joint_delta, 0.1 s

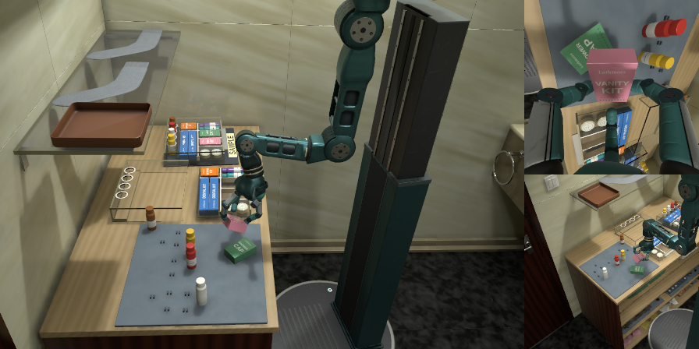R joints 12 -5 102 19 -111 25, 381 -23 116, 39 -4 -92, 74 -58 34, 54, tips 0 -37 152, 34 19 153, -26 15 151. Torso joints 842. Base. Camera 592 1033 1014, -22 -79 -57, -97 24 4

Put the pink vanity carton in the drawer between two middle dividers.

R599501496566504611485t500506499i492495498m499500500 B500500500
